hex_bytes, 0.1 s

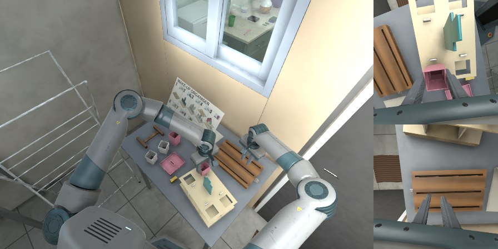R 306 969 510, 0 100 1, -56 0 83, 27. L 70 943 456, 0 100 0, -83 0 -55, 51. Base. Camera 1088, -1 79 62, 100 2 0

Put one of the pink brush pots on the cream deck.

800800800800800800C927FE802821800800800ADC800800800
